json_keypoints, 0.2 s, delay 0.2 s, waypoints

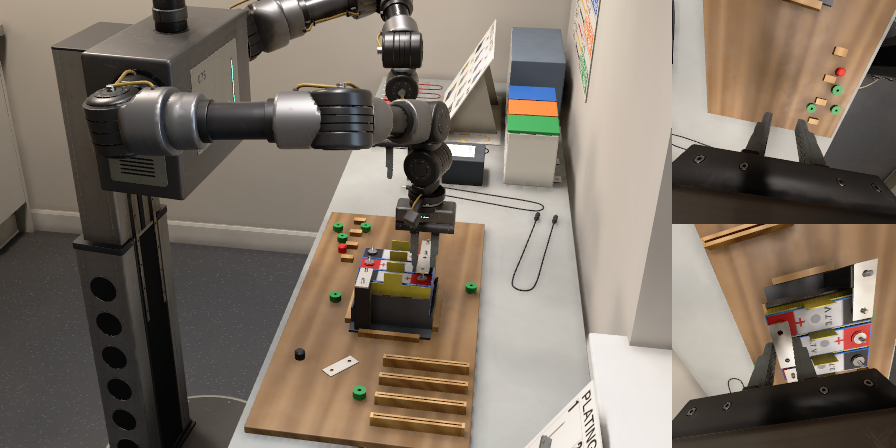R 556 -19 151, 0 1 -100, -99 -10 -1, 24. L 439 284 185, 0 0 -100, -99 -11 0, 33. Base. Camera 798 -1446 1009, -25 84 -48, 96 28 -1
{"right": {"points": [555.3, -20.0, 270.6, 577.8, -17.0, 150.8, 533.9, -21.5, 150.5]}, "left": {"points": [439.2, 283.8, 305.0, 413.0, 281.4, 184.9, 465.8, 286.9, 185.0]}, "base": [0.0, 0.0, 0.000]}

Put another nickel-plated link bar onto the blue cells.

{"right": {"points": [555.4, -19.9, 260.7, 565.8, -18.2, 140.8, 545.9, -20.5, 140.7]}, "left": {"points": [439.5, 283.8, 305.9, 412.2, 281.0, 186.0, 466.0, 286.7, 185.8]}}
